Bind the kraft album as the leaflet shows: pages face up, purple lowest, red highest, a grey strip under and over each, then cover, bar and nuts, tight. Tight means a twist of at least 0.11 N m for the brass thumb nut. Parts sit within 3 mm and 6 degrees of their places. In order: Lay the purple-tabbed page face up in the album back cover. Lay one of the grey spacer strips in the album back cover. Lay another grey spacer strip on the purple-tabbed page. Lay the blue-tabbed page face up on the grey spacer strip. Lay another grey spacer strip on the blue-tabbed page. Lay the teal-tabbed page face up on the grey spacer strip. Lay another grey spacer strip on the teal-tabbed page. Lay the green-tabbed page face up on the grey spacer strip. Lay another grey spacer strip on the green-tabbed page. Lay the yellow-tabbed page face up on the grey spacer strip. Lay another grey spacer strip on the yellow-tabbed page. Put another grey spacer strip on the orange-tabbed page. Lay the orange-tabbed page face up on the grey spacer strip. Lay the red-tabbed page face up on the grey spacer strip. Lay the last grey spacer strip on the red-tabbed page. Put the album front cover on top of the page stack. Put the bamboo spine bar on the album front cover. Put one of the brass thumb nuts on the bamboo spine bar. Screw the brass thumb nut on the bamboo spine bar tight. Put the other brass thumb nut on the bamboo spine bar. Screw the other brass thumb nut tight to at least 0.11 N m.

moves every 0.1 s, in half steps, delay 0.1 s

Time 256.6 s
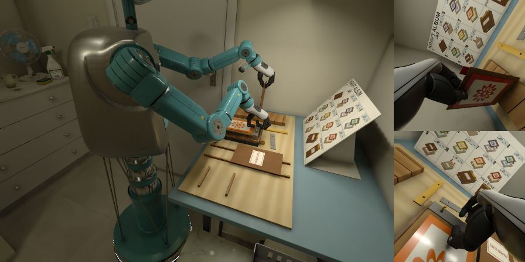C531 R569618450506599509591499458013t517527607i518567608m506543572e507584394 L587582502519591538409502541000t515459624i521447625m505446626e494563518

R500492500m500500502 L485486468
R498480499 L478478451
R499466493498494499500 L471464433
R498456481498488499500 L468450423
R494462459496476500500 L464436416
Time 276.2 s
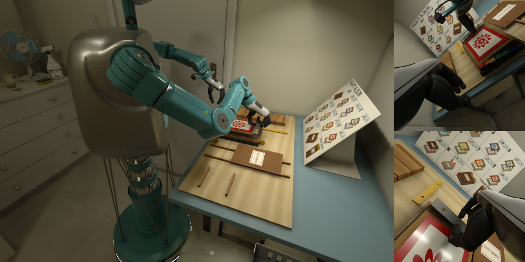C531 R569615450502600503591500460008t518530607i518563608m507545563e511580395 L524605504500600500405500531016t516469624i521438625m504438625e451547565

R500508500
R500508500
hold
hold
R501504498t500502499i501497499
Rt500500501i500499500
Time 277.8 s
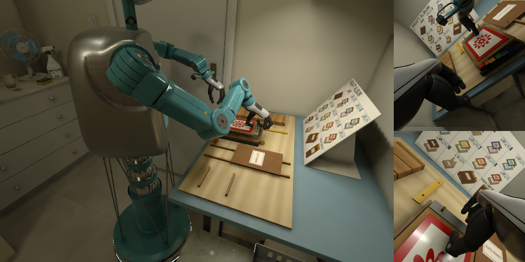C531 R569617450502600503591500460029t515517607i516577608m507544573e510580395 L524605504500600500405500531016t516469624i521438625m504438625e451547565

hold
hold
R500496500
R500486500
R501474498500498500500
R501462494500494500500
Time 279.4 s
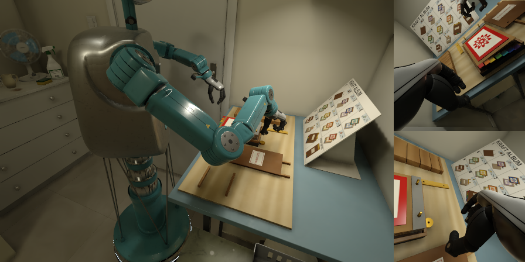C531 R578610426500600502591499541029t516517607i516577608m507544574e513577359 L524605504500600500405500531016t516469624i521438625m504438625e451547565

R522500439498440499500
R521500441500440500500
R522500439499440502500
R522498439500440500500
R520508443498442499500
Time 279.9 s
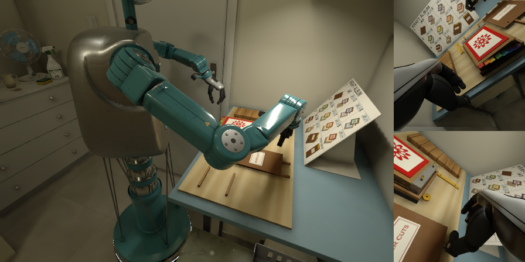C531 R584610408500600501553499585029t516517607i516577608m507544574e515568346 L524605504500600500405500531016t516469624i521438625m504438625e451547565

R519522449498446499500
R515538463498458499500
R508554480500478500500
R501554494
R498540499498498499500
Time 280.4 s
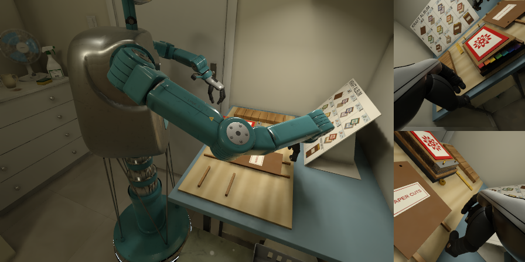C531 R587620400500600501526499596029t516517607i516577608m507544574e518567352 L524605504500600500405500531016t516469624i521438625m504438625e451547565

R501520498
R500510500
hold
hold
hold
R500508500
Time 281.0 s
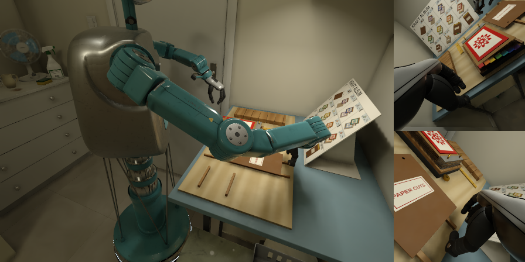C531 R587623400500600500526500597029t516517607i516577608m507544574e518568353 L524605504500600500405500531016t516469624i521438625m504438625e451547565

R500516500
R499524502
R499526502
R500526500
R500518500
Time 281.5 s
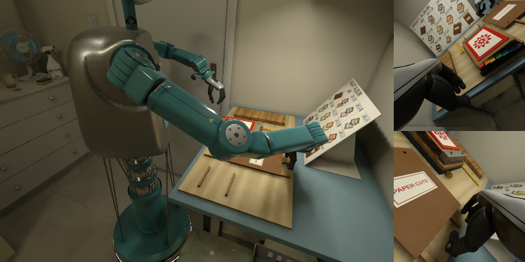C531 R587628400500600500526500597029t516517607i516577608m507544574e517569354 L524605504500600500405500531016t516469624i521438625m504438625e451547565

R497510501
R492506503
R481502506
R473500509
R462500512501500503500
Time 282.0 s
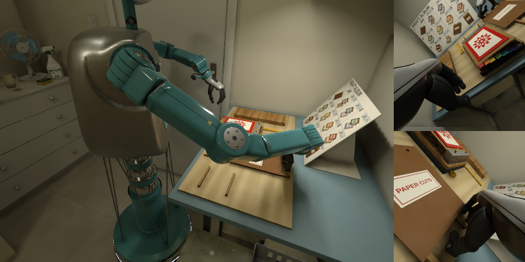C531 R584630401501600500526500597029t516517607i516577608m507544574e515572352 L524605504500600500405500531016t516469624i521438625m504438625e451547565

R456502516
R451500517
R451500517
R459500515500500500500
R467500512e487502477
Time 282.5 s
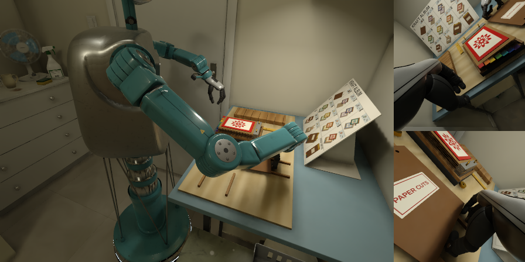C531 R573630405500600500526500597029t516517607i516577608m507544574e510575346 L524605504500600500405500531016t516469624i521438625m504438625e451547565

R478500507e492498485
R487500504
hold
hold
R500500500
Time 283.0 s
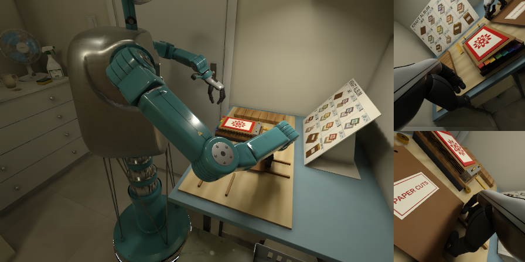C531 R569630407500600500526500597029t516517607i516577608m507544574e507575343 L524605504500600500405500531016t516469624i521438625m504438625e451547565

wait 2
R497500501
R492500503
R483500507
R475500510
R465500511500498500500
R457500514
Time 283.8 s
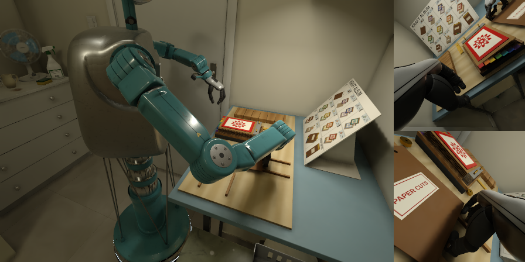C531 R565630408500600500526500597029t516517607i516577608m507544574e505576340 L524605504500600500405500531016t516469624i521438625m504438625e451547565

R448502518500498500500
R444502521
R440500521500498500500
R442500522
R445500519502498501500
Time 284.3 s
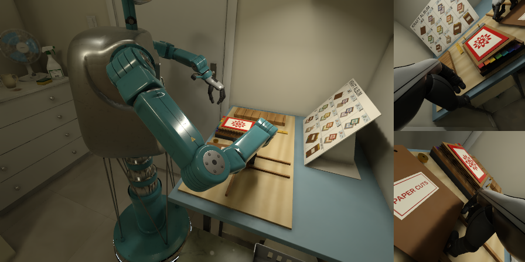C531 R551630413500600500524500597029t516517607i516577608m507544574e500578336 L524605504500600500405500531016t516469624i521438625m504438625e451547565

R453500516
R461500514500498500500
R469500511
R478500507
R489500503
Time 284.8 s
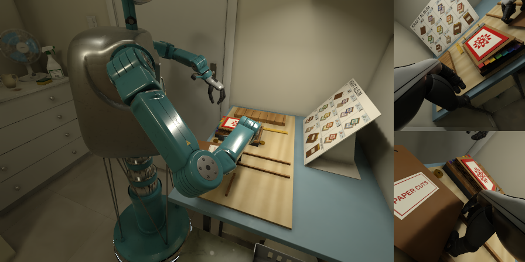C531 R541630417500600500523500597029t516517607i516578608m507544574e497579334 L524605504500600500405500531016t516469624i521438625m504438625e451547565

R497498501
R505492498
R508474497
R509458496
R508456497
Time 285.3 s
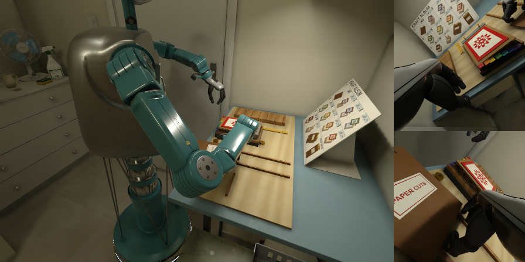C531 R541627417500600500523500597029t516517607i516577608m507544574e498577333 L524605504500600500405500531016t516469624i521438625m504438625e451547565

R505462498
R503478499
hold
hold
hold
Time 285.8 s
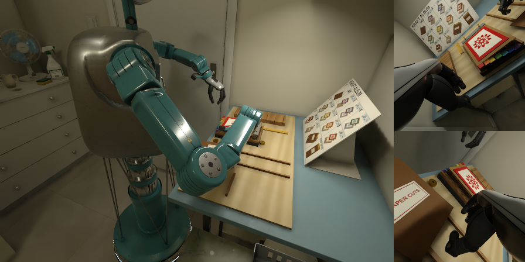C531 R542620416500600500523500597029t516517607i516577608m507544574e499576333 L524605504500600500405500531016t516469624i521438625m504438625e451547565

Le496512498
Le494526495
L500500500e490536493
Le489540490
Le489544487
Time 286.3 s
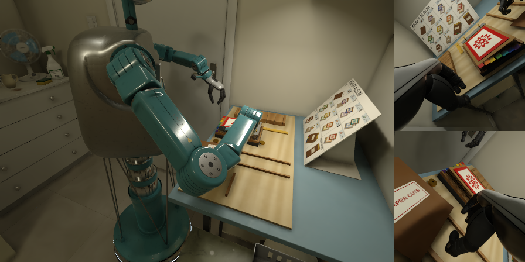C531 R542620416500600500523500597029t516517607i516577608m507544574e499576333 L524605504500600500405500531016t516469624i521438625m504438625e450552564

Le489546486
Le489548483
Le488550480
Le490552477
Le490554472
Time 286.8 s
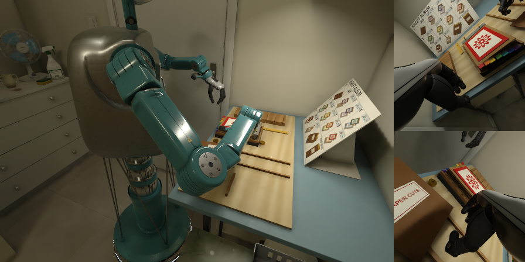C531 R542620416500600500523500597029t516517607i516577608m507544574e499576333 L524605504500600500405500531016t516469624i521438625m504438625e447564560

Le491554469
hold
hold
hold
hold
R500494500 L500496500
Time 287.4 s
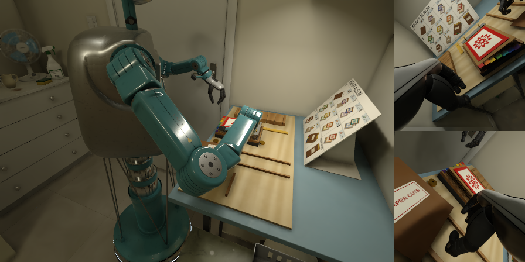C531 R542620416500600500523500597029t516517607i516577608m507544574e499576333 L524605504500600500405500531016t516469624i521438625m504438625e445573555

R500484500e501484503 L500484500e497490496
R500470500e498468504 L500470500e495476493
R499456502e495458504 L498458499e495462493
R499448502e495456504 L498448499501500498500e497456496
R500446500e496454503 L500446500e499454497
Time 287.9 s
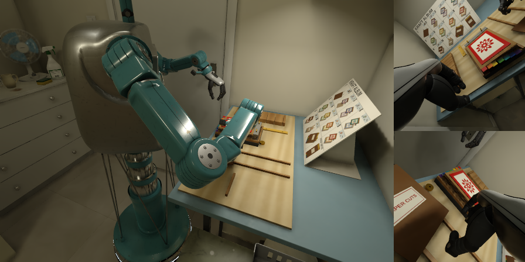C531 R542613416500600500523500597029t516517607i516577608m507544574e499570333 L524598504500600500405500531016t516469624i521438625m504438625e445569554

R501452498e496456503 L502452501e499456497
R500458500e495458504 L500456500e498458495
R500460500e495458504 L500458500e498458495
R500458500e495458504 L500458500e497458496
R500458500e496458503 L500458500e497458496
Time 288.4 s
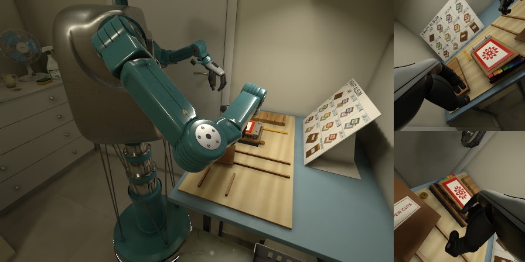C531 R542601416500600500523500597029t516517607i516577608m507544574e498559334 L524585504500600500405500531016t516469624i521438625m504438625e444557553

R500458500e496458503 L500458500e497458496
R500460500e495460504 L500460500e497458496
R500460500e495460504 L500462500e497458496
R500458500e495458504 L500460500e498458495
R500456500e496456503 L500458500e498458495
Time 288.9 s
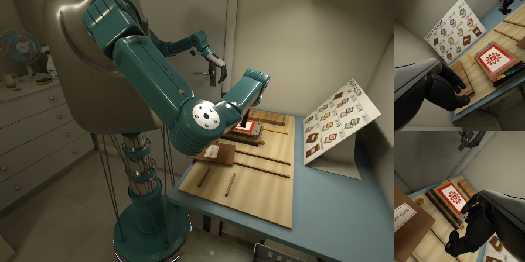C531 R542590416500600500523500597029t516517607i516577608m507544574e496548335 L524574504500600500405500531016t516469624i521438625m504438625e444546552

R500462500e495460504 L500460500499500502500e498458495
R500474500e495464506 L500472500e496464495
R500488500e495480504 L500488500e496480495
Re498496504
R500500500 L500500500
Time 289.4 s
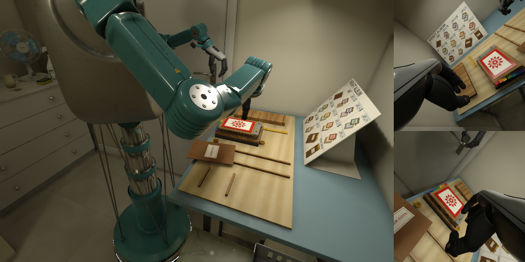C531 R541583416500600500523500597029t516517607i516577608m507544574e495539336 L524568504500600500405500531016t516469624i521438625m504438625e443537551

hold
hold
hold
B499502500
B495508500
B488519500
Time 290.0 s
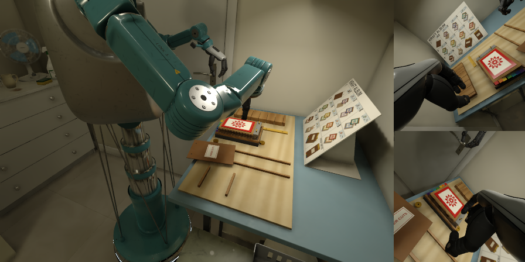C531 R542583416500600500523500597029t516517607i516577608m507544574e495539336 L524567504500600500405500531016t516469624i521438625m504438625e443537551

B481531500
B476541500
B472548500
B469552500
B469552500
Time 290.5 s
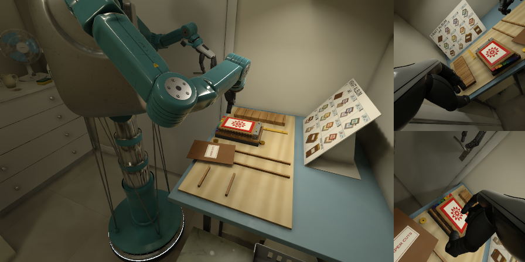C531 R525583434500600500523500597029t516517607i516577608m507544574e476539356 L508567521500600500405500531016t516469624i521438625m504438625e424537571

B471549500
B474543500
B479534500
B486524500
B493512500
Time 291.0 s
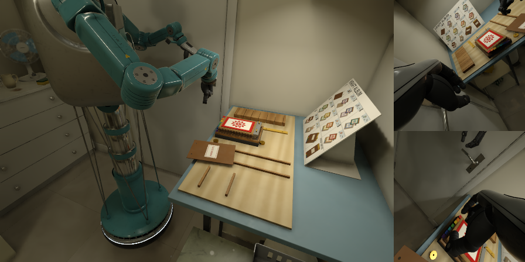C531 R507583453500600500523500597029t516517607i516577608m507544574e461539373 L489567541500600500405500531016t516469624i521438625m504438625e409537587

hold
hold
hold
hold
hold
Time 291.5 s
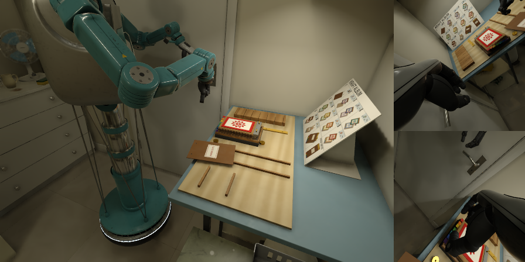C531 R505583455500600500523500597029t516517607i516577608m507544574e459539375 L488567542500600500405500531016t516469624i521438625m504438625e407537590

hold
hold
hold
Rt501498504i500504506m499500505
Rt502490513i501513515m499504523
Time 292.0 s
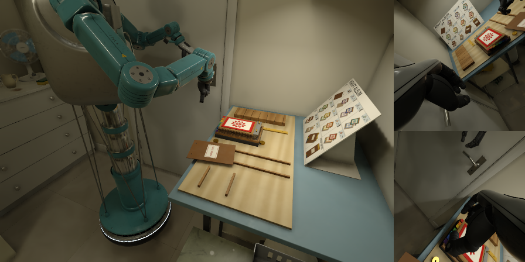C531 R505583455500600500523500597029t516517607i516577608m507544574e459539375 L487567543500600500405500531016t516469624i521438625m504438625e406537590

Rt500480515i502522515m498526543
Rt499476510i504519508m498551543
Rt501482504i505509503m498556525
Rt500492500i503505500m501531506
Rt498497499m501516499
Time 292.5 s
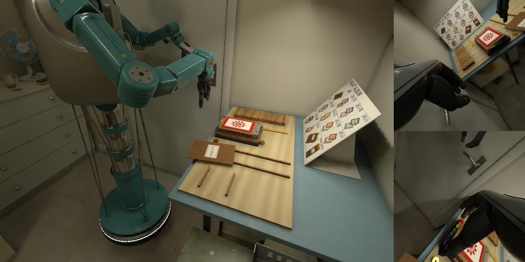C531 R505583455500600500523500597090t517491623i520603625m504590626e458539375 L487567543500600500405500531016t516469624i521438625m504438625e406537590

hold
Rm500505500
hold
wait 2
R500492500t500512502i500492501m500495500
R498482499498498499500t500517502i500487501m500489500
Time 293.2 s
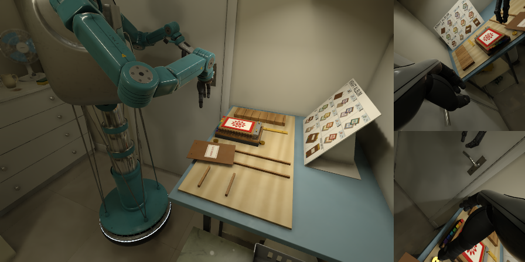C531 R505583455500600500523500597096t515488623i521605624m504607625e458539375 L487567543500600500405500531016t516469624i521438625m504438625e406537590

R496472495490494497500t500517501i500487500m500488500
R489464490479490494500t500513500i500489500m500488500
R486456484468482488500t500512500i500488500m500488500
R482456477460476486500t500513500i500488500m500488500
R486468470452472484500t500512500i500489500m500488500
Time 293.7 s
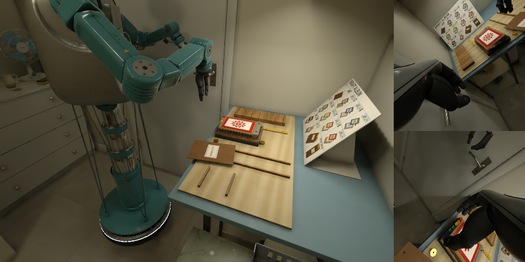C531 R503575453506599487516512598061t515511624i521585626m504589625e463535375 L487567543500600500405500531016t516469624i521438625m504438625e406537590

R489482465444470482500t500510500i500488500m500488500
R491494461440468481500t500509500i500488500m500488500
R489502461440468481500t500509500i500489500m500488500
R483506462440468481500t500503500i500494500m500490500
R481508463440468481500t500503500m500495500
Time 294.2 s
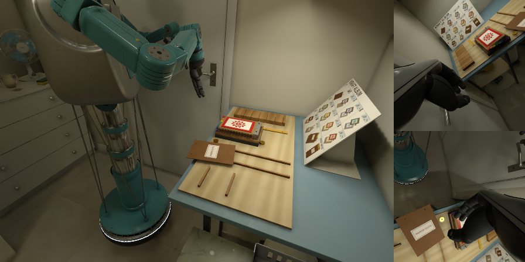C531 R501570441533576444495561579023t515528625i521565626m504568625e472528383 L487567543500600500405500531016t516469624i521438625m504438625e406537590

R475514465442466481500t500502499i500498499m500500499e523480525
R473526466442468481500t501506498i500495498m500499499e529468526
R469544468446470483500t501500500i500499500m500499500e526476536
R465562473452474484500t500502500i500499500m500498500e519494546
R466582478459478488500t500505499i500497500m500498500e508516549
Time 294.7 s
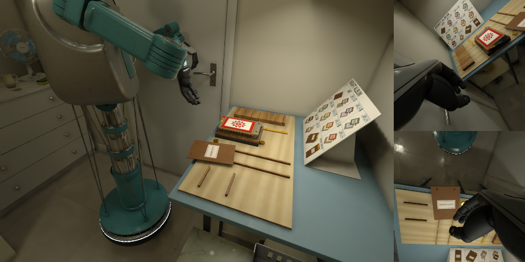C531 R495576432561534429492592537017t516531624i521561625m504564625e478524391 L487567543500600500405500531016t516469624i521438625m504438625e406537590

R470596484469482491500m500498499e495540549
R470604489477486493500t500497501i501503501m500500501e482556545
R471606492479488494500m500501501
R472606493480488494500
R473606495482488495500
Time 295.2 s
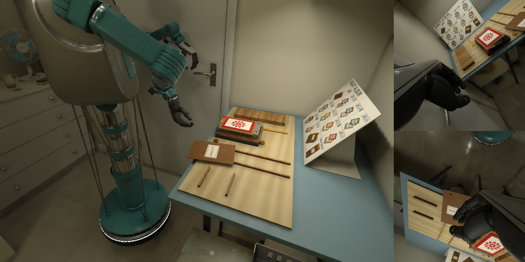C531 R488600428573509432497599510017t515531624i521562625m504563625e473537404 L487567543500600500405500531016t516469624i521438625m504438625e406537590

R478600495486490497500
R482590495490494497500
R490572497494496499500
R496556500
R500536500
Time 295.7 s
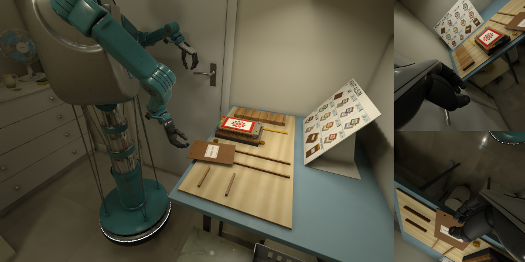C531 R484621427577499436500600499018t515530624i522563626m504564625e464548412 L487567543500600500405500531016t516469624i521438625m504438625e406537590

R500522500
R500510500
R500504500502500501500
hold
hold
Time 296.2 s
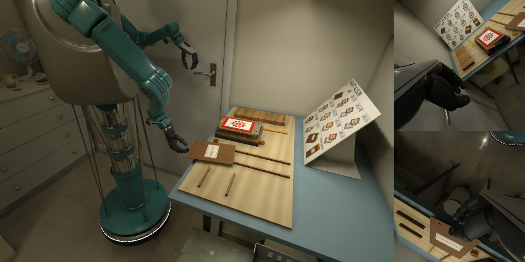C531 R484627428577500437500600500018t515530624i522563626m504563625e461551414 L487567543500600500405500531016t516469624i521438625m504438625e406537590

R507500499
R513500497
R520500497
R522500496
R525500495
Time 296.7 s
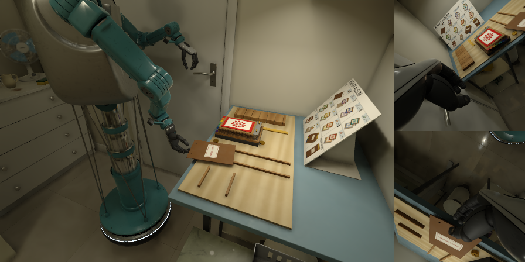C531 R486627427577500437500600500018t515530624i522563626m504563625e462550414 L487567543500600500405500531016t516469624i521438625m504438625e406537590

R524500492
R523500494
R521500495
R515500497
R511500497
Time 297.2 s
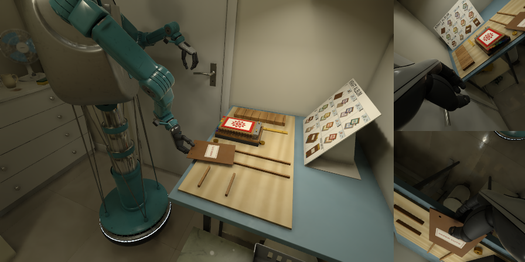C531 R493627426577500437500600500018t515530624i522563626m504563625e464549413 L487567543500600500405500531016t516469624i521438625m504438625e406537590

hold
hold
hold
R500504500t500506500i500494500m500495500
R500508500
